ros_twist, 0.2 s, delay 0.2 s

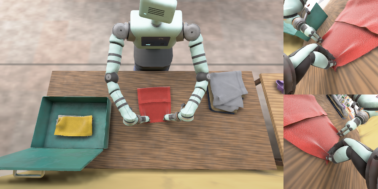R 616 -67 16, 0 0 -100, -7 100 0, 0, tips 11 35 104, 16 48 103, 3 46 106. L 603 97 16, 0 0 -100, -7 100 0, 0, tips 13 -34 104, 18 -46 105, 3 -43 105. Base. Camera 808 -77 1135, -33 -1 -94, -1 100 -1

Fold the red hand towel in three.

right_twist: {linear: {x: -0.015, y: 0.001, z: 0.048}, angular: {x: 0.00, y: -0.04, z: 0.00}}
right_gripper: {position: 0.000}
right_thumb: {thumb_x: 0.000, thumb_y: 0.000, thumb_z: 0.000}
right_index: {index_x: 0.000, index_y: 0.000, index_z: 0.000}
right_middle: {middle_x: 0.000, middle_y: 0.000, middle_z: 0.000}
left_twist: {linear: {x: -0.014, y: -0.002, z: 0.052}, angular: {x: -0.02, y: -0.07, z: -0.01}}
left_gripper: {position: 0.000}
left_thumb: {thumb_x: 0.000, thumb_y: 0.000, thumb_z: 0.000}
left_index: {index_x: 0.000, index_y: 0.000, index_z: 0.000}
left_middle: {middle_x: 0.000, middle_y: 0.000, middle_z: 0.000}
cmd_vel: {linear: {x: 0.000, y: 0.000}, angular: {z: 0.00}}
